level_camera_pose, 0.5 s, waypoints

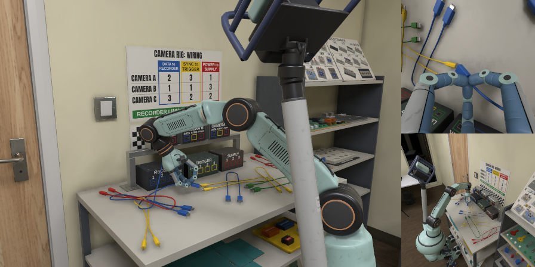R -38 410 1079, 55 83 3, -83 55 -4, 3, tips 0 -8 131, 9 4 132, -9 4 131. Base. Camera 1296, 0 20 98, 100 0 0
R491603520555583503417555496003t500500500i500500500m500500500 B500500500

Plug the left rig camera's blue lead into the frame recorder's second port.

R491602520556583503417556496000t500502499i495499497m506498497
